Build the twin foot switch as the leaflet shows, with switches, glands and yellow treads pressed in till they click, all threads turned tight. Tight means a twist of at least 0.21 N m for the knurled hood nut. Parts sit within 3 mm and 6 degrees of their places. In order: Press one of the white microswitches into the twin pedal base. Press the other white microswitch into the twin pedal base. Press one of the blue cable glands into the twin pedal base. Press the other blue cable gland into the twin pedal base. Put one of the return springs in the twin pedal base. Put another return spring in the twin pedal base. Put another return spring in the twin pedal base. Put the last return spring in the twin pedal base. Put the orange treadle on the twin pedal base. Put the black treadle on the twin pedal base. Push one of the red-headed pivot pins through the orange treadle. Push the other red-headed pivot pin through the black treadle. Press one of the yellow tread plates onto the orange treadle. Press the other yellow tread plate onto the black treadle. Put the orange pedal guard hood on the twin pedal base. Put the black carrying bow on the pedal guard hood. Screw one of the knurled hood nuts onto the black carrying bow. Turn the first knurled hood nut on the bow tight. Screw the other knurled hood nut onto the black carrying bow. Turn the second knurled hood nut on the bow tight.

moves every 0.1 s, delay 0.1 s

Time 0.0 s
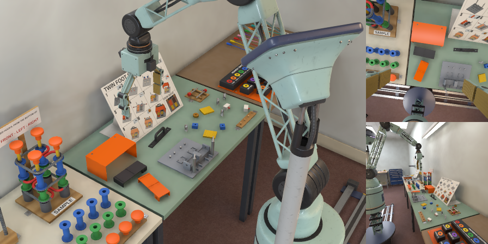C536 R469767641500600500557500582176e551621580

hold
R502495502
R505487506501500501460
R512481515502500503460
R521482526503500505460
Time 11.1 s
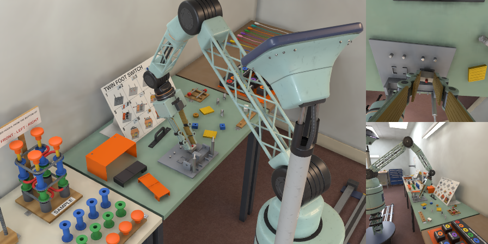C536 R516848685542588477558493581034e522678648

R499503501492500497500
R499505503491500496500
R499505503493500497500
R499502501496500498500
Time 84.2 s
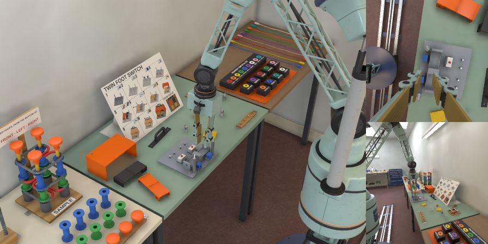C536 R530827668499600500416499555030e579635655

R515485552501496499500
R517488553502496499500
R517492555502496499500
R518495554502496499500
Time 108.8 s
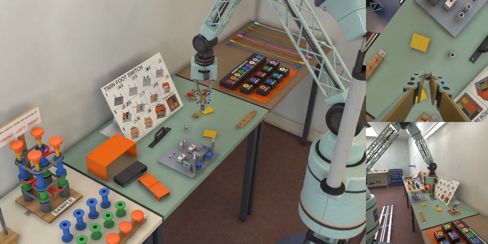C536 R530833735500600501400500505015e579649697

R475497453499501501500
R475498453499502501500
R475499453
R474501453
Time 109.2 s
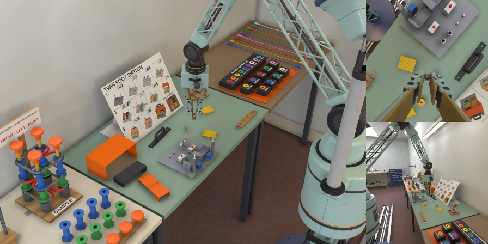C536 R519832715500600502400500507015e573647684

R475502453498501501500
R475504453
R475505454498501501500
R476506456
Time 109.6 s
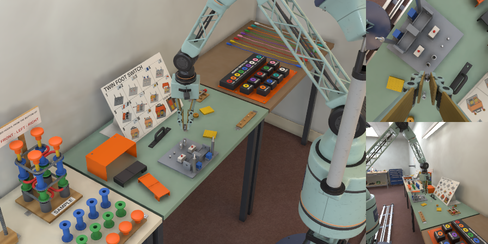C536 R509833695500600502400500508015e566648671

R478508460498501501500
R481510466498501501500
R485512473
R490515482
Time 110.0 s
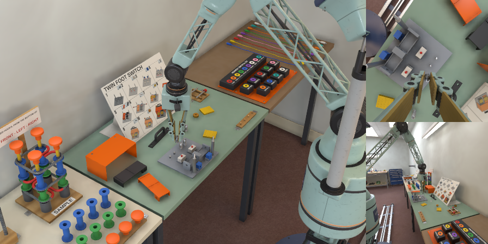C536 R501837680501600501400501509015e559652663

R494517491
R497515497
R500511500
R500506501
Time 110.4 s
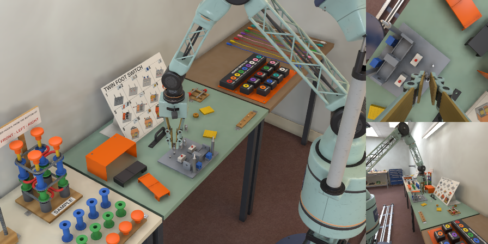C536 R499843678500600500400500509015e555656663

R500502500
hold
hold
R500502500
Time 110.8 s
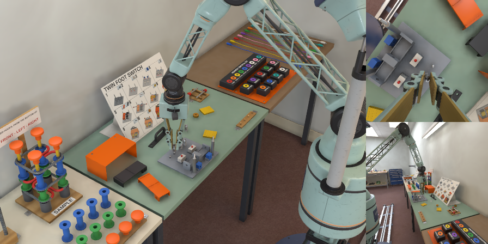C536 R499844678500600500400500509015e555656663

R500504500
R500506500
R501507500
R500507500
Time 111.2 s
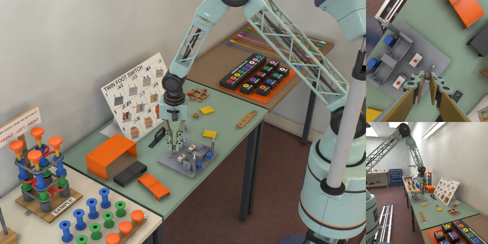C536 R499846678500600500400500509015e553658663

R500506500
R500504500
R500503500
R500502500
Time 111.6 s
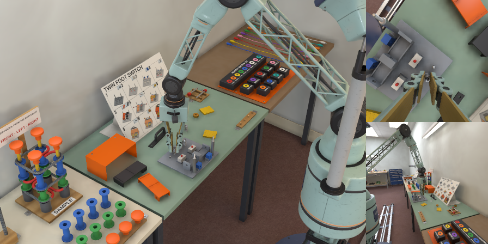C536 R499848678500600500400500509015e552659664

hold
hold
R500500500500500500511
hold
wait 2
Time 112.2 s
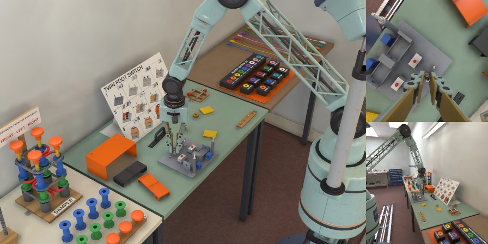C536 R499848678500600500400500509021e552659664

hold
hold
R500492500
R500485501
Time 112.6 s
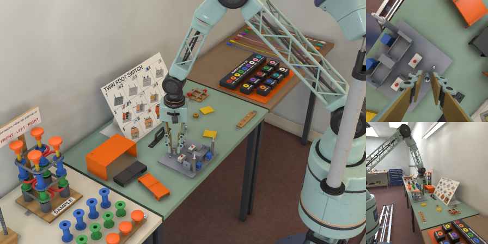C536 R499847678500600500400500509026e552658663

R502483506
R504487515500500500504
R508489527
R511490537
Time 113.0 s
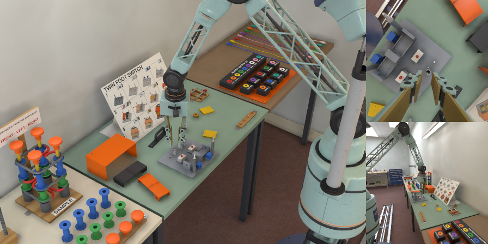C536 R501841684499600500400499509030e558654666

R512494544
R513497547
R514499549
R514501548
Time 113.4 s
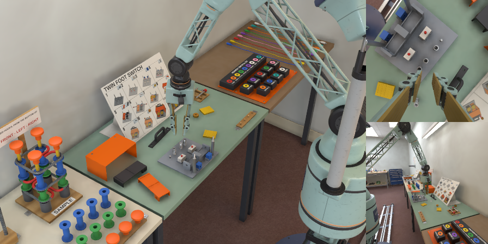C536 R507839703499600499400499509030e563654679

R512502544
R511505538
R509506530
R506507523
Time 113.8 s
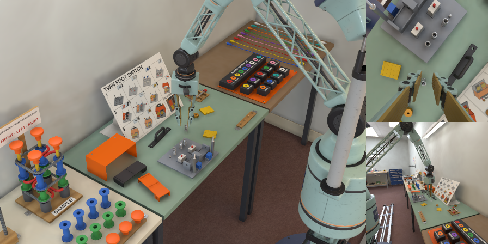C536 R511841720499600499400499509030e566656690

R503507514
R502507507
R501505503
hold
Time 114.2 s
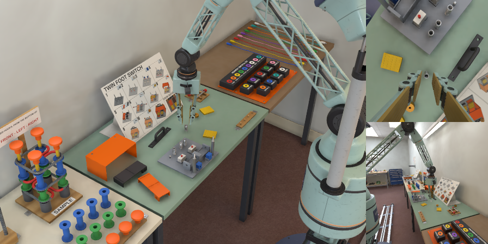C536 R512844724500600499400500509030e565658693

hold
hold
R501506500
R501513500500501499500
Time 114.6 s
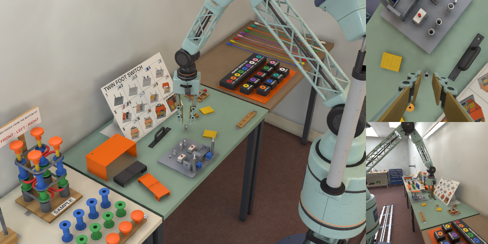C536 R512844724500600500400500509030e565659693

R500516501500502499500
R500514500500502500500
R501510500
R500507500
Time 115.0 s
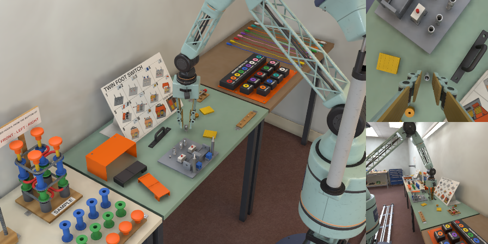C536 R513850724500600500401500511030e562663695

hold
R500500500501501500500
R500500500501501500482
R500500500500500500500
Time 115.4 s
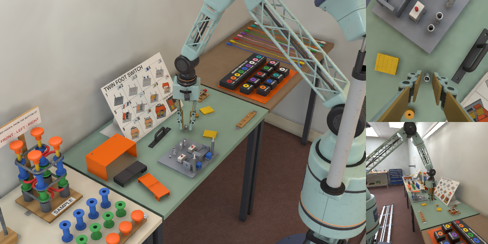C536 R512851724500600501401500512030e561663695

hold
hold
hold
hold
R500491500500500500497
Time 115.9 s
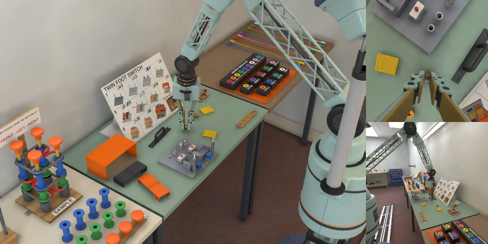C536 R512851724500600500401500512014e561663695

R499482498
R497477490
R493479481
R489481468
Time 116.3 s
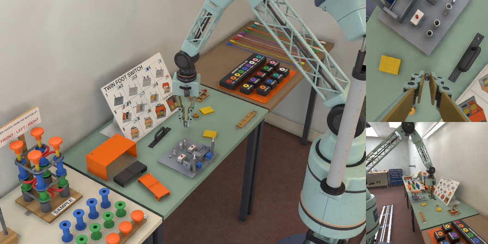C536 R511843720500600500401500512014e564657690

R486484458500499500500
R483489452
R483492450
R483495449499499500500
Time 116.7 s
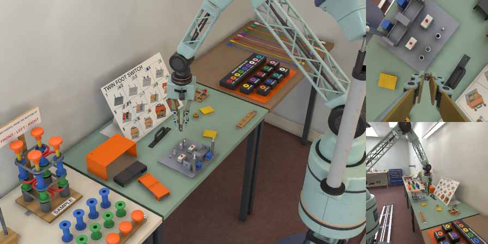C536 R505837701500600502401500511014e562653676

R483497449
R484500453
R485502457
R487505464498499500500
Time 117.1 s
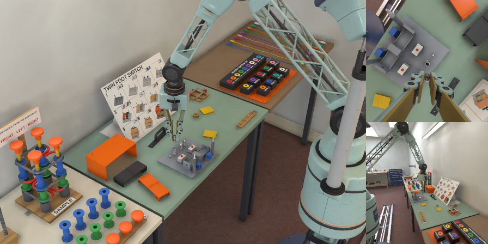C536 R499837683500600502401500510014e559652665

R490507471
R494511481
R497513489
R498514496
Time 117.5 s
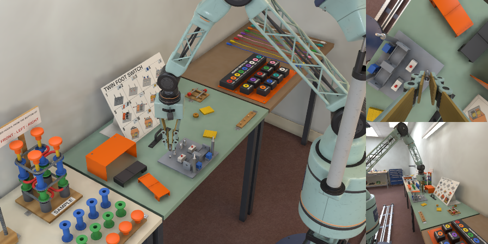C536 R495841671500600501400500510014e554655657

R499511499
R500505500
hold
hold
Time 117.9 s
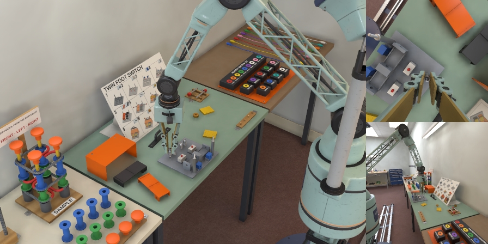C536 R494844671500600500400500510014e552657658

R501502501
R501504501
R500507501
R500508500
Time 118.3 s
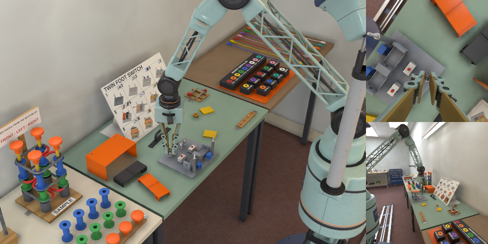C536 R495845671500600500400500510014e552658658

R500507500
R500506500
R500504500
R500503500
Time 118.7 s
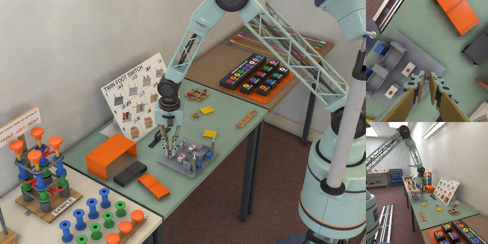C536 R495848671500600500400500510014e550660659

R500501500
hold
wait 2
R500500500500500500512
hold
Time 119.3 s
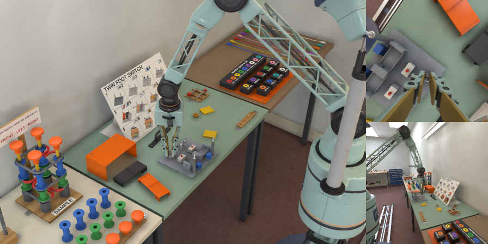C536 R495849671500600500400500510014e549660659

hold
hold
hold
hold
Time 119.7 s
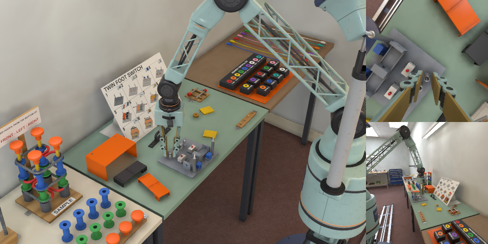C536 R495849671500600500400500510026e549660659

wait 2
R500492500
R500485499500500500540
R498483493500497500540
R495488485500493500540
